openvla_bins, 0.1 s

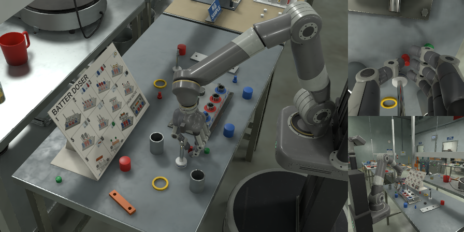R 60 107 1571, 7 75 65, 93 19 -32, 8, tips 0 -15 175, 30 14 177, 0 17 178, -30 14 177. Base. Camera 2017, 3 -72 -69

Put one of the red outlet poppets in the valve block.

128 128 128 128 128 128 0 128 128 128 128 128 128 128 128 128 128 128 128 128 128 128
